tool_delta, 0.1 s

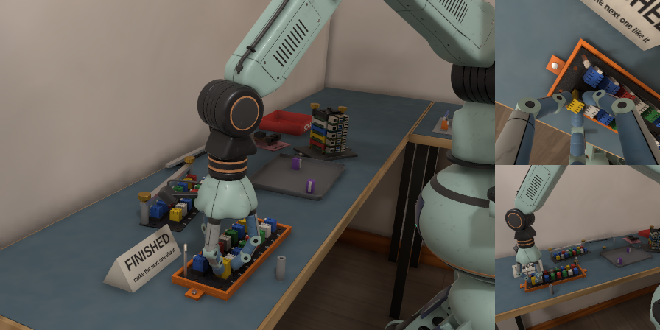R -19 425 726, -1 100 0, 40 0 92, 18, tips 0 -17 146, 14 8 147, -15 9 146. Base. Camera 465, 2 34 94, 100 -5 0

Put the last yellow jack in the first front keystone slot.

R500500505500500500485t500505497i494496497m506497497
